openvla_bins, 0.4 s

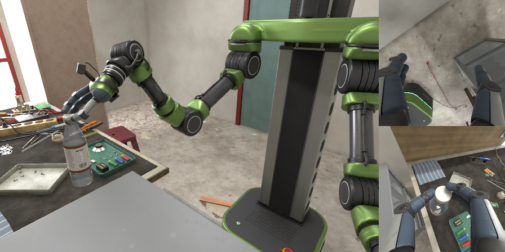R -322 -29 622, -77 64 0, -44 -53 72, 23, tips 0 -21 145, 12 16 145, -12 23 147. L 342 586 445, -5 95 30, -97 2 -22, 126, tips 0 75 145, 12 -74 147, -12 -74 147. Camera 1247, -1 -92 -40

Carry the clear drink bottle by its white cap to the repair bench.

127 149 138 128 128 128 15 128 128 128 128 128 128 128 128 128 128 128 128 128 128 128 255 128 128 128 128 128 128 128 128 128
